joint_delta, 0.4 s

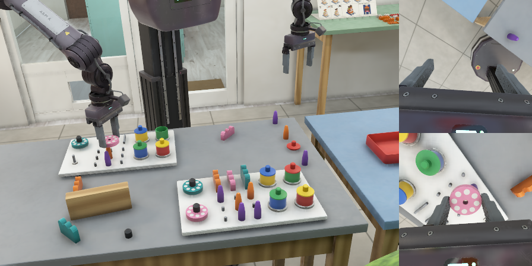R joints 80 104 -121 130 -55 -23 79, 213 -377 99, 0 0 -100, 48 -88 0, 54. L joints -6 104 -22 134 -60 -8 130, 281 349 173, 0 0 -100, 0 -100 0, 110. Torso joints 815. Base. Camera 1280 -733 686, -74 47 -47, 56 83 -5

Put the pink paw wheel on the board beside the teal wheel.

R452655502429569573278490 L499498503499497500500500 B500500500
